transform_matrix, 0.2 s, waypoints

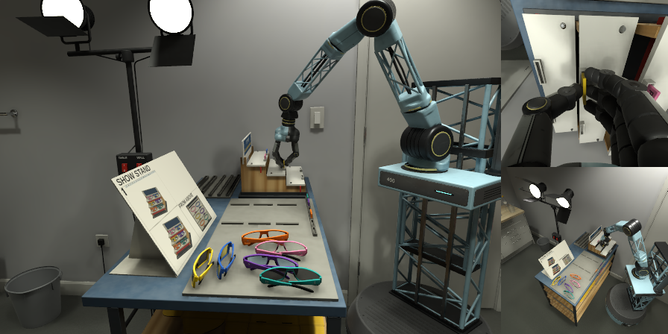R 383 -482 151, 1 -19 -98, 79 -59 12, 1, tips 0 -13 176, 30 8 178, 0 11 178, -30 10 177. Base. Camera 1227 709 452, -47 -85 -22, -87 49 -3
matrix: 0.607 0.795 0.010 0.383 0.782 -0.595 -0.186 -0.482 -0.141 0.121 -0.983 0.151; gripper: 0.001; thumb: 0.000 -0.013 0.176; index: 0.030 0.008 0.178; middle: 0.000 0.011 0.178; ring: -0.030 0.010 0.177
base: 0.000 0.000 0.000

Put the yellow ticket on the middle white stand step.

matrix: 0.612 0.786 0.088 0.382 0.791 -0.608 -0.074 -0.484 -0.005 0.115 -0.993 0.145; thumb: 0.000 -0.008 0.174; index: 0.030 0.005 0.176; middle: 0.000 0.006 0.176; ring: -0.030 0.007 0.176
base: 0.000 0.000 0.001
